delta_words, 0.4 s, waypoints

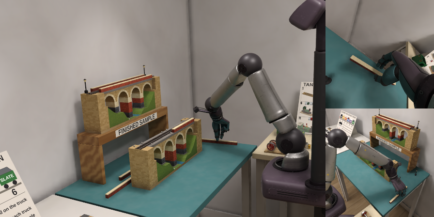R 259 611 1861, 0 100 0, 46 0 89, 25, tips 15 27 124, 24 67 125, 6 67 125, -10 40 66, -21 39 59. Camera 643, -1 23 97, 100 6 0

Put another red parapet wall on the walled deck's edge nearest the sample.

R right 1 down 13 close 11t500505500i500496500m500494500r500500499l500500500
